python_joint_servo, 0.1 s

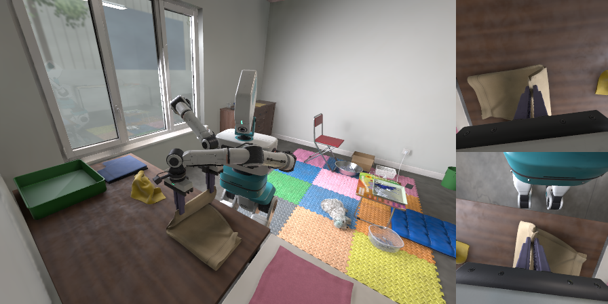R joints 148 18 -122 123 -43 61 82, 304 -64 887, 1 0 -100, 11 99 0, 8. L joints 115 -12 -111 50 -55 87 50, 504 -83 888, 0 0 -100, -11 -99 0, 8. Torso joints 207. Base. Camera 974 416 1478, -79 -45 -41, -51 86 3
right.servo_j([2.576, 0.316, -2.134, 2.139, -0.753, 1.059, 1.426])
right.gripper.move(0.008)
left.servo_j([2.003, -0.211, -1.935, 0.874, -0.964, 1.525, 0.880])
left.gripper.move(0.008)
torso.move(0.207)
base.move(0.000, 0.000, 0.000)

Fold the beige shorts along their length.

right.servo_j([2.577, 0.317, -2.134, 2.141, -0.752, 1.061, 1.426])
right.gripper.move(0.004)
left.servo_j([2.001, -0.218, -1.934, 0.863, -0.964, 1.526, 0.879])
left.gripper.move(0.005)
